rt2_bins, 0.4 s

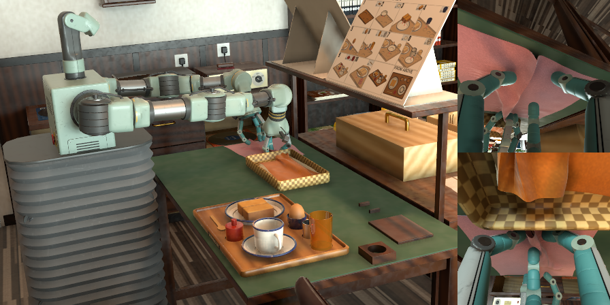R 686 -25 19, 4 34 -94, -84 52 15, 25, tips 0 -21 147, 18 11 146, -17 10 147. L 694 145 23, 11 -37 -92, 63 74 -22, 55, tips 0 36 146, 31 -18 146, -31 -18 147. Base. Camera -201 -2000 702, 32 90 -30, 93 -36 -6

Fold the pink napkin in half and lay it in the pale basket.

0 128 128 128 128 128 128 207 128 128 128 128 128 128 128 128 128 121 129 128 128 128 128 156 128 128 128 128 128 128 128 128 128 128 128 128
